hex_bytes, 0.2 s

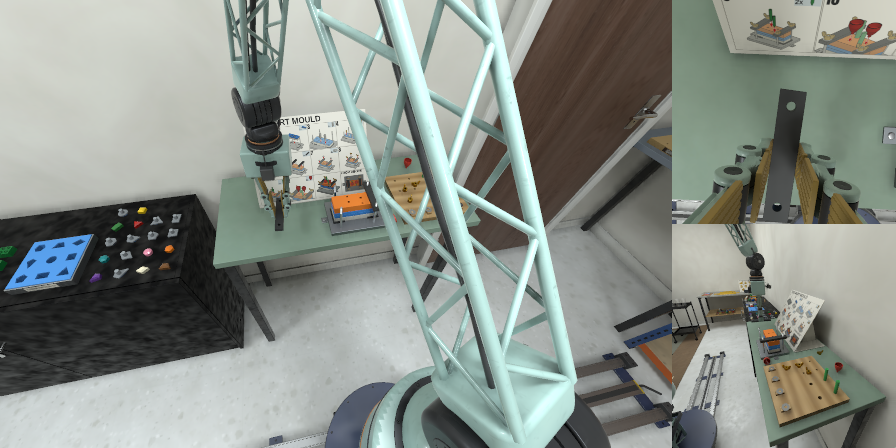R -181 625 588, -2 100 0, 99 2 10, 25. Camera 726, 0 76 64, 100 0 0

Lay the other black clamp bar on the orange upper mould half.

84FA0671C8038027C3ECA
